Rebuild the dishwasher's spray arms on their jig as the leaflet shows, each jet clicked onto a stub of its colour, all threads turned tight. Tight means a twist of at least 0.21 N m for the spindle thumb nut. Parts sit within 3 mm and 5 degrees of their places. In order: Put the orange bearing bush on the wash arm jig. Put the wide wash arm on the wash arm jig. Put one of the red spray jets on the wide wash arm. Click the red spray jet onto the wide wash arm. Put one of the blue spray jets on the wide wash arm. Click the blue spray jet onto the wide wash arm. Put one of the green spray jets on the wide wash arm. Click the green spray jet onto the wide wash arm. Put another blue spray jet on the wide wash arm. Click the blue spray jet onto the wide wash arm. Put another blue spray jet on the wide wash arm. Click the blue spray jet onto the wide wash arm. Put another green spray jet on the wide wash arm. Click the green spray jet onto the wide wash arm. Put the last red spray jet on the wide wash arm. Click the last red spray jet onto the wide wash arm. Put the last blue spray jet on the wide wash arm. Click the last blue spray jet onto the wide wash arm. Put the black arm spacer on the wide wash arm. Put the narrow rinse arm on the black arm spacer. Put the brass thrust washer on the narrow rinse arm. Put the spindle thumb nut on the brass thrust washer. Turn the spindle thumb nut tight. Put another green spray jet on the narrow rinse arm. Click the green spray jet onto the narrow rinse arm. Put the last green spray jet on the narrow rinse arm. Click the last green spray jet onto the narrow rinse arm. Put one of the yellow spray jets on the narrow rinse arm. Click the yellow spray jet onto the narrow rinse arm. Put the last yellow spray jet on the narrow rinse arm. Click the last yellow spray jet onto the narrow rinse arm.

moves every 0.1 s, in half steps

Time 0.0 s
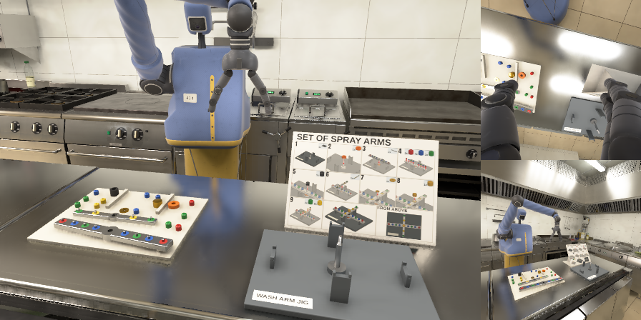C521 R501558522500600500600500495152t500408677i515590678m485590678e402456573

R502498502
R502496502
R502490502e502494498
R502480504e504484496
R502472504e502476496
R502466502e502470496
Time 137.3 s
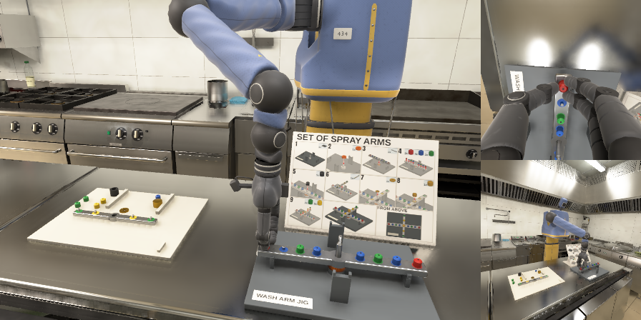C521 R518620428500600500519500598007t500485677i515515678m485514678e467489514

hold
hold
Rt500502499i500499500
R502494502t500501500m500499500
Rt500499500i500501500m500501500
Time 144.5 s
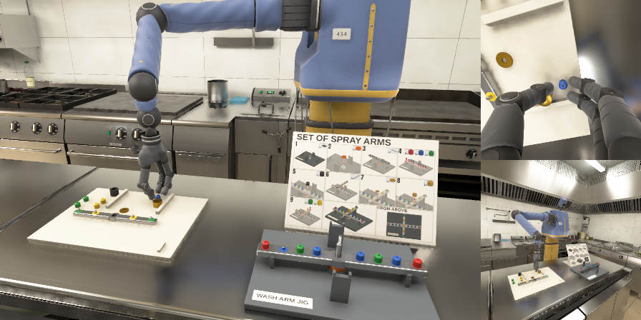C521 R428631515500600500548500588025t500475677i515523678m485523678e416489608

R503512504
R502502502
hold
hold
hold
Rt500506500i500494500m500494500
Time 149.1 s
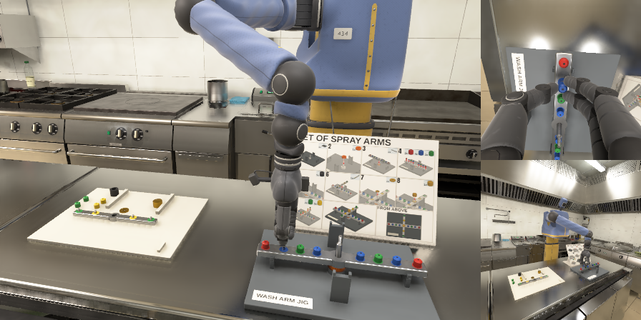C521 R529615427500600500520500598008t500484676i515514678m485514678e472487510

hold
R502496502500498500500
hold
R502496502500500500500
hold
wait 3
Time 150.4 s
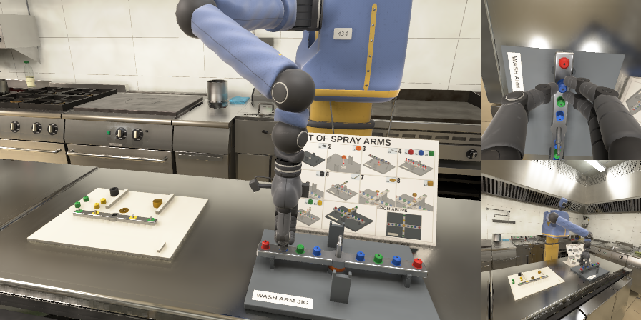C521 R529619427500600500519500598008t500484676i515514678m485514678e473489509

R502510502
hold
R503500504
R503498504
hold
Rt500501500
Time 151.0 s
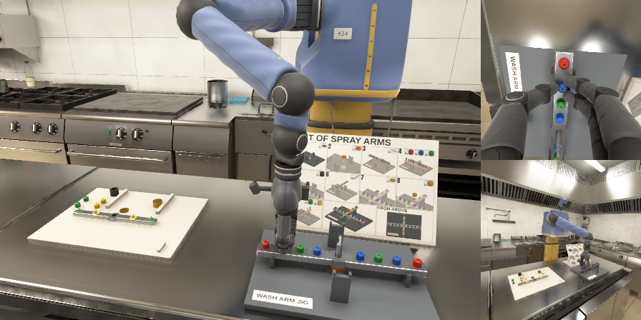C521 R529620427500600500519500598008t500484676i515514678m485514678e473490509

R502496502i500499500m500499500
R502494502t500499500i500501500m500501500
Rt500498500i500503500m500503500
R502492502t500496500i500504500m500504500
R503482504t500495500i500505500m500505500
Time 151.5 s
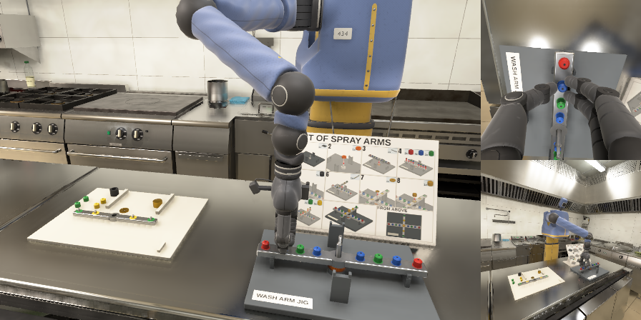C521 R529620427500600500519500598012t500482677i515517678m485516678e473490509

R503472506t500495500i500506500m500506500
R504470511
R505476519t500498500
R507486529
R508496535
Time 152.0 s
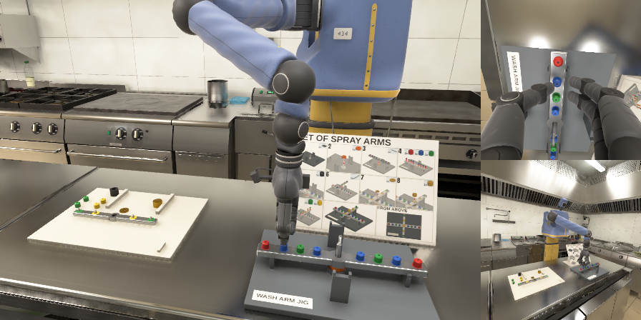C521 R530614430500600500519500598023t500477677i515522678m485522678e470487512

R506504525
R504510511
R505514503
R504512499
R502512500
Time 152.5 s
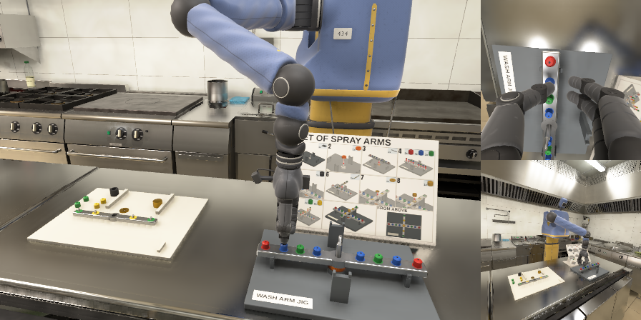C521 R530616433500600500519500598023t500477676i515523678m485522678e469488513

R502518502t500498501
R502522502
R502526502t500496502
Rt500494503
hold
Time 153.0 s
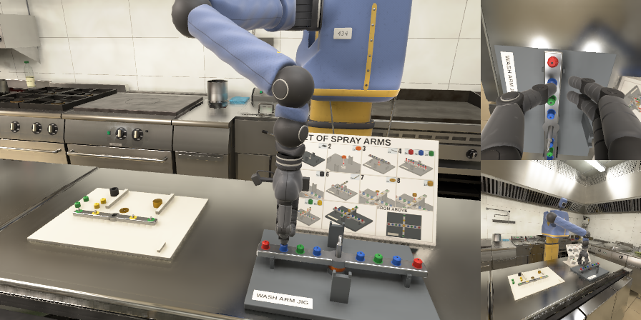C521 R530617432500600498520502598019t500481674i515523678m485522678e469489512

Rt500491504
Rt500490505
R503520508t500484505i500505500m500505500
R503506508t500481505i500506500m500506500e507498495
R501490506t500479505
R491478508t500479505
R479470518t500494501
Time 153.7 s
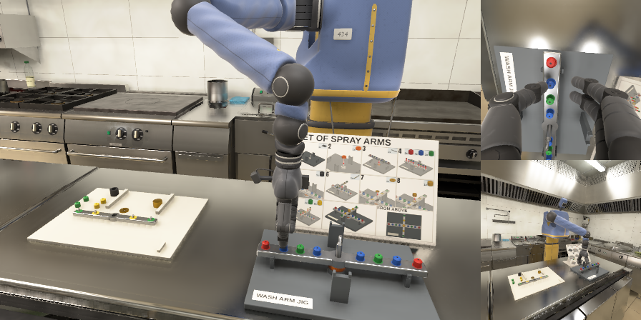C521 R530616433500600499519501598041t500464678i515528678m485528678e468487513

R456470536t500507498
R432478551500498500500t500510498
R419490559500496500500t500507498
R413498560502494500500
R411504560502494500500e440496563
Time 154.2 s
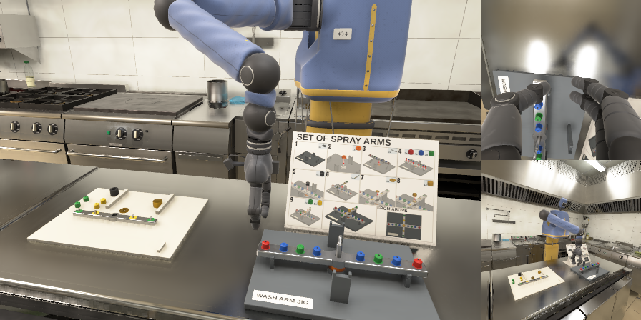C521 R513612444500600499517501598037t500469677i515528678m485528678e452484527

R411506560t500501500e441494567
R411504562500496500500
R411504562500494500500
R411502562500494502500
R409502563500494502500
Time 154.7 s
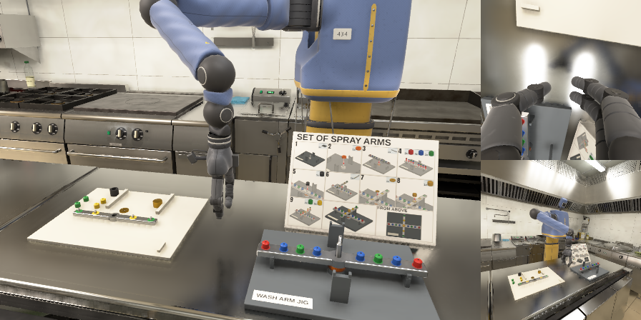C521 R486614462500600499512501599036t500470677i515528678m485528678e437483548

R411502562502494500500e458500574
R411504560502494500500e460498572
R411504560500494500500e465500575
R411504562500496502500e466504575
R411504562500496502500e468506575
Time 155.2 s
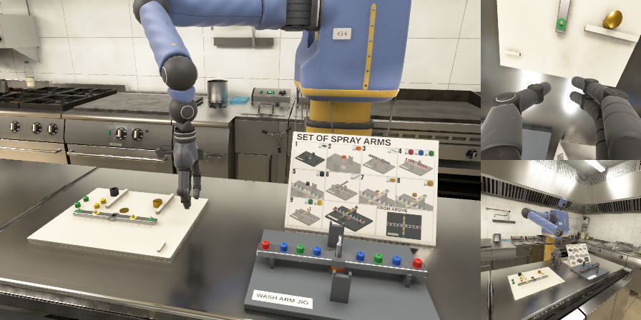C521 R461616478500600500507500600036t500470677i515528678m485528678e426482569

R411504562500494500500e471504576
R411502560500494500500e476500571
R411502560500494502500
R411502562500494502500
R411504562
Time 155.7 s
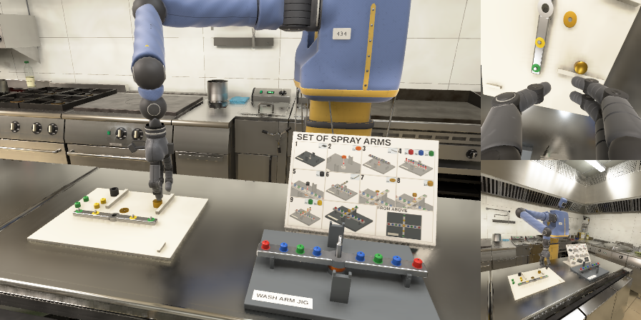C521 R436617494500600500501500600036t500470677i515528678m485528678e419483590

R411502562500496500500
R411504562500494500500
R411504562500494500500
R411502562500494502500e493500550
R411502560500494502500
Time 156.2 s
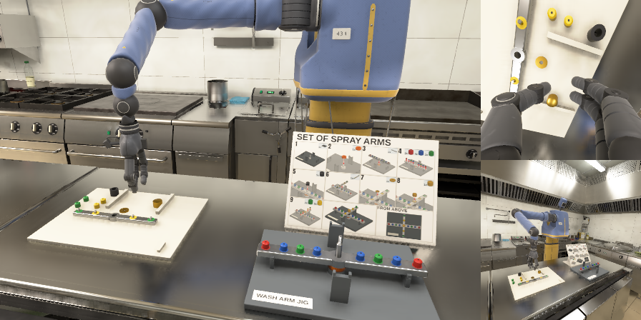C521 R411619510501600500496500600036t500470677i515528678m485528678e416484608

R413502558
R421506557500498502500
R431506549500498502500
R449508535
R466508526
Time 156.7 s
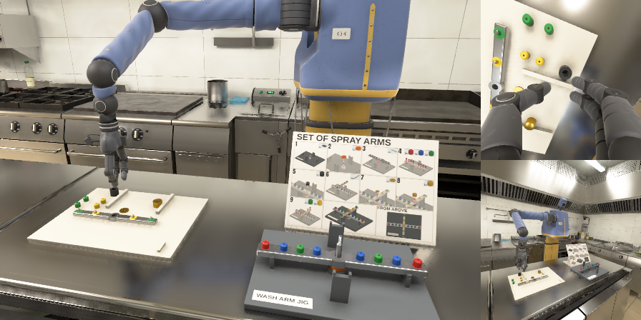C521 R391622523500600500493500600036t500470677i515528678m485528678e415486618

R481510518
R490510510
R497504505
hold
hold
hold
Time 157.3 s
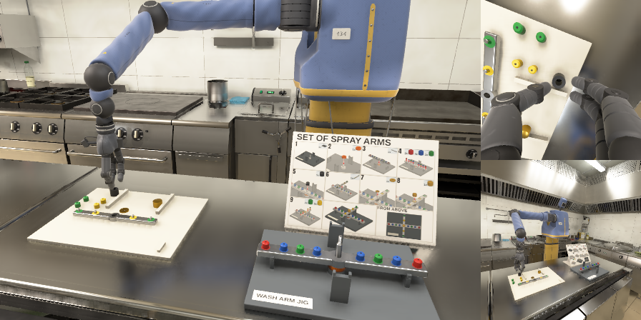C521 R388624526500600500493500600036t500470677i515528678m485528678e415486619

hold
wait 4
R501506496
R499516492
R499526494
R502528498
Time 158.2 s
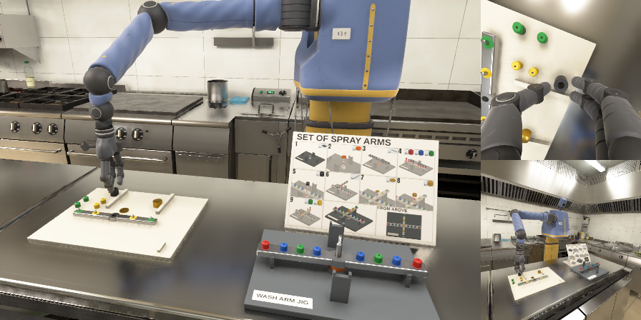C521 R387628524500600500493500600036t500470677i515528678m485528678e416487615

R502522500
R502514502
R503504504
hold
R504496501
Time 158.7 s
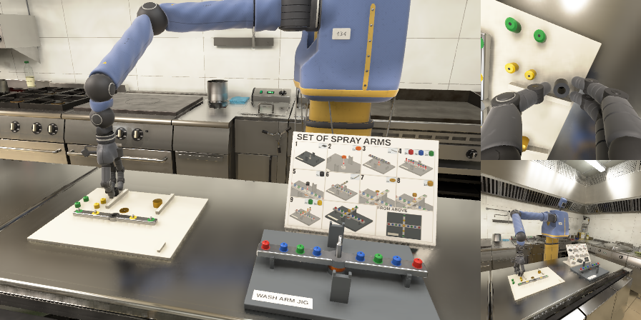C521 R387632524500600500493500600036t500470677i515528678m485528678e416488614

hold
hold
hold
Rt500505500i500495500m500495500
hold
Rt500505500i500495500m500495500
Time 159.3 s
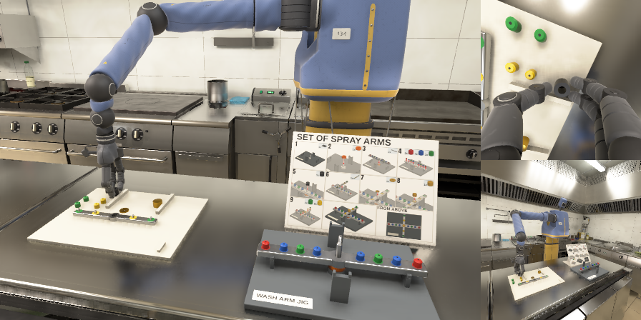C521 R387632524500600500493500600029t500474677i515525678m485525678e416488614

Rt500505500i500495500m500495500
Rt500505500i500495500m500495500
Rt500505500i500495500m500495500
Rt500501500i500498500m500494500
Rt500503499i500498499m500498499
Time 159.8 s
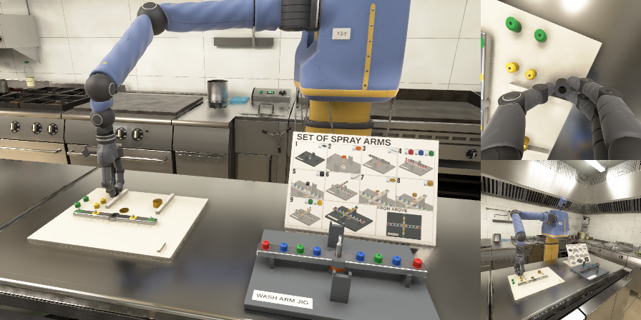C521 R387632524500600500493500600019t500478677i515520679m485520679e416488614

Rt500506497i500496498m500497498
Rt500507497m500497498
Rt500507498i500495499m500495499
Rm500495498
hold
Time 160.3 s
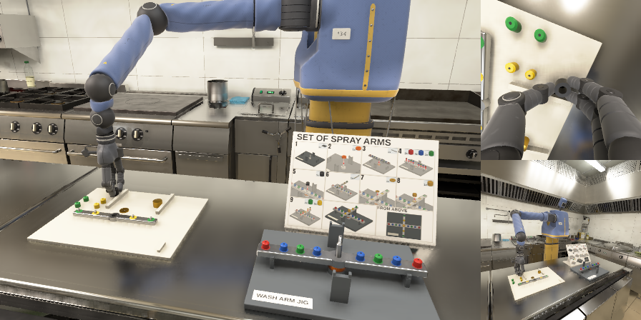C521 R387632524500600500493500600018t500479676i515520678m485520678e416488614

Ri500495498
hold
R502490502
R504482501
R513470496
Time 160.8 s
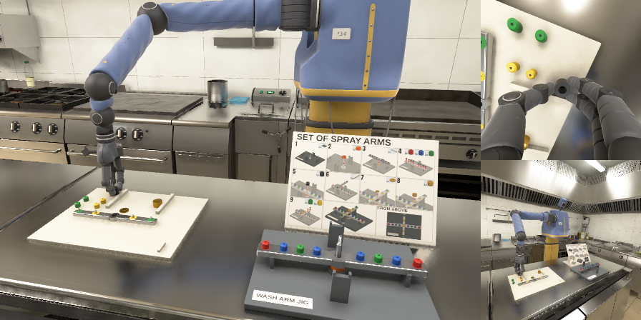C521 R387631524500600500493500600018t500479677i515520678m485519678e416488614

R528458487
R550456473
R574460459
R590468448500502500500
R596476445500504500500e504492451
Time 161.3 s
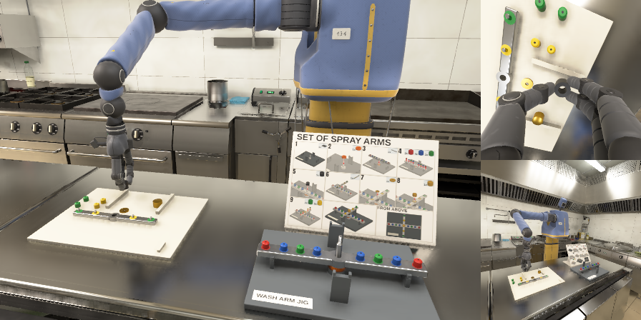C521 R400622517499600500493500600018t500479677i515520678m485519678e416486612

R598482444500504498500e504490444
R600482444500504498500
R600482446500506500500
R598482444500506500500
R598482444
